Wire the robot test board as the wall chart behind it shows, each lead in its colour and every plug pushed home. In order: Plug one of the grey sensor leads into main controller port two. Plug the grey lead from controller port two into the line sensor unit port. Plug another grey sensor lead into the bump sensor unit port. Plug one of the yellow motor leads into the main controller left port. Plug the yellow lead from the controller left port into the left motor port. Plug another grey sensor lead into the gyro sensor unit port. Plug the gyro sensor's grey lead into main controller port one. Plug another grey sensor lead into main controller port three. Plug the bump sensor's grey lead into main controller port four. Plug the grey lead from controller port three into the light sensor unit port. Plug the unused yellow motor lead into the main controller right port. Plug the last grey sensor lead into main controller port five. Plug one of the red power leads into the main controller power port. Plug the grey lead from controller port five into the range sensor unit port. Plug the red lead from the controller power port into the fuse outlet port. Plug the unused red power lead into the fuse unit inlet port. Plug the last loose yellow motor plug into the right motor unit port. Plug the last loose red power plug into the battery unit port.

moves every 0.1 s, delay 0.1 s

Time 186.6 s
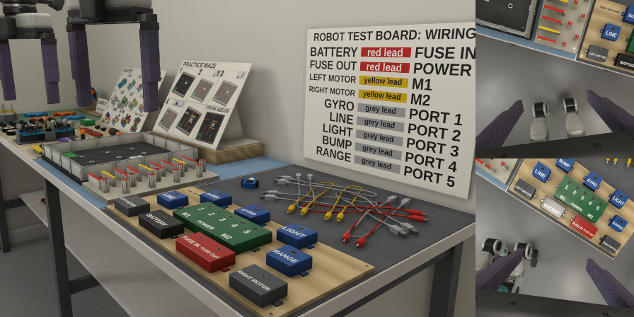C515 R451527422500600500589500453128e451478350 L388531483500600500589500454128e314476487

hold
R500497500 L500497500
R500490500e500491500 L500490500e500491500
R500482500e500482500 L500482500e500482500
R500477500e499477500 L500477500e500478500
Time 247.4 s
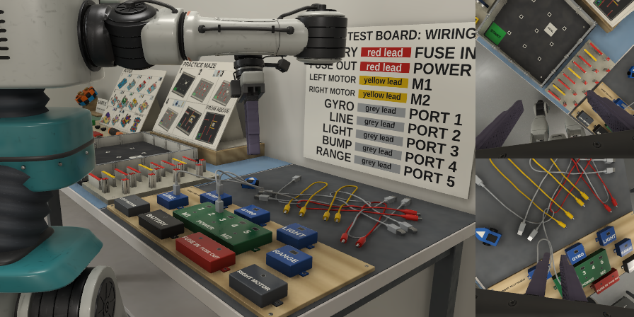C515 R509563491504596472501472404020e534500441 L410514540500600500600500497128e341458512

R524500489496548488500e498506492
R523500489493548487500e499504498
R522499489490546487500e500501502
R517499491491536489500
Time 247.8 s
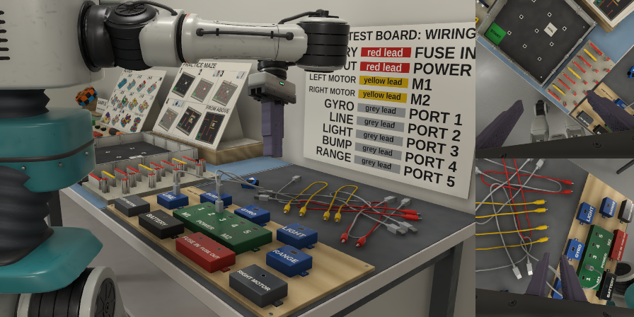C515 R519563486498593463432472433020e534502436 L410514540500600500600500497128e342459512

R512499493493525492500
R510499495494521493500
R510499495494520494500e501495503
R511501494493522493500e501494504
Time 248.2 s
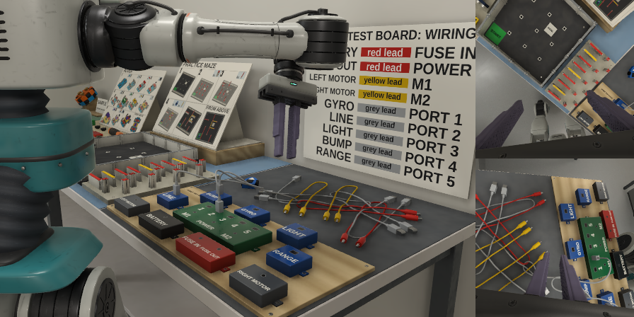C515 R525562483492589455408476469020e534502438 L410514540500600500600500497128e342459512

R514505492491527491500e501496507
R516509492489531489500e501498507
R515516492488530489500
R513524493489526490500
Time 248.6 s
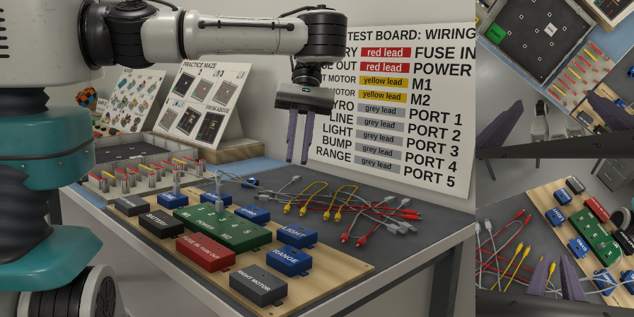C515 R531565480483583447402489514020e534500441 L410515540500600500600500497128e341458512

R509526495492518493500e500503511
R505524497496510496500e499503510
R502517499498504498500e499502507
R501510500e499500504
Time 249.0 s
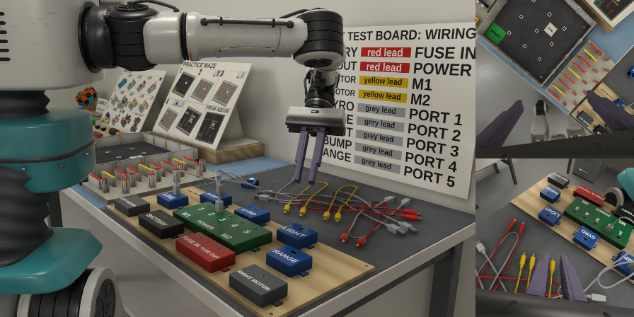C515 R535576478477579443408500538020e534500446 L410514540500600500600500497128e342459511

Re499501500
Re500500499
R500500500e500500499
Re500500500
Re499500500
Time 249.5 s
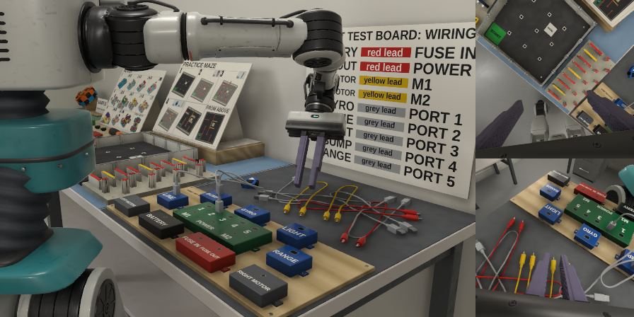C515 R535578478477579443407501538020e534500447 L410514540500600500600500497128e342459511

Re499500500
hold
hold
R499504500503500500500
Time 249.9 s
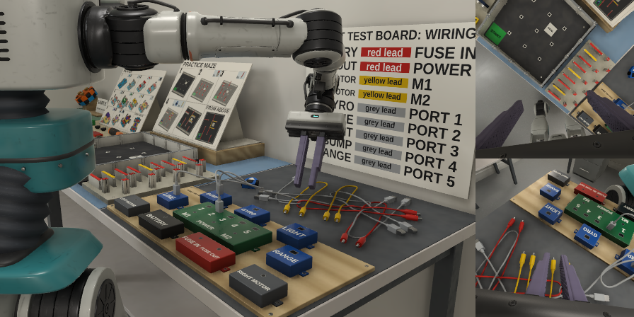C515 R535578478477579443407501538020e534500447 L410514540500600500600500497128e342459511

R499508500505499499500
R499514500507499497500
R499519500508499497500
R500521500
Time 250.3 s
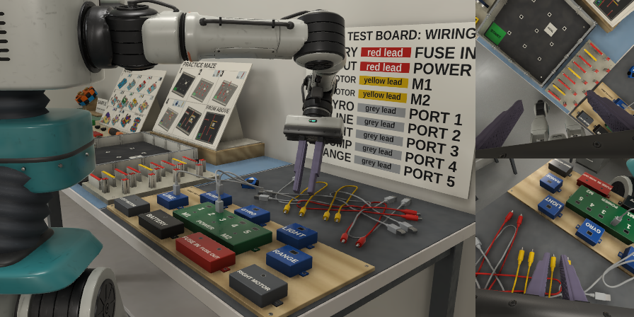C515 R534582478480584449407500537020e534501443 L410515540500600500600500497128e342459511

R500521500502500500500
R500517501
R500511500
R500506500
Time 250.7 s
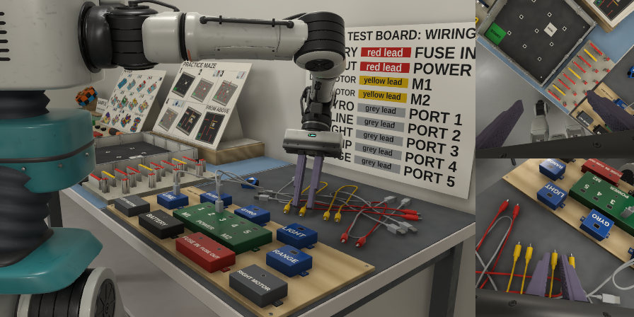C515 R534591478480585452407499536020e534501443 L410515540500600500600500497128e342459511

hold
hold
R500499500500500499479
hold
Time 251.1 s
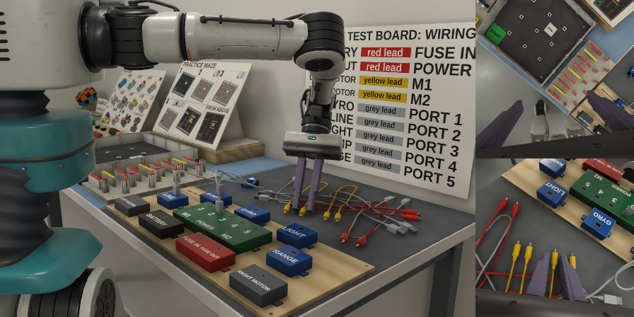C515 R534592478481586452407499536020e534501444 L410514540500600500600500497128e342459511

R500500500
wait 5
R500501500
R500502499
hold
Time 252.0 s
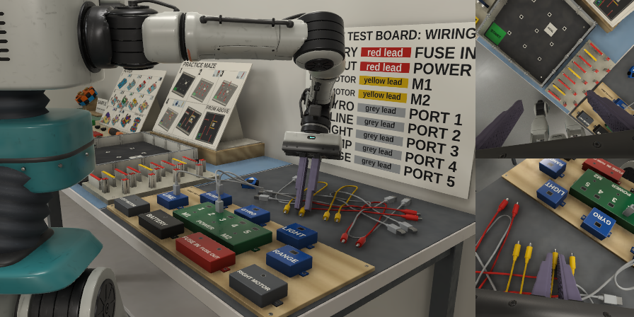C515 R534591478481586452407500536010e534501444 L410514540500600500600500497128e342459511

hold
R500497499
R500491499
R499480500501498501500
R496471500501496503500
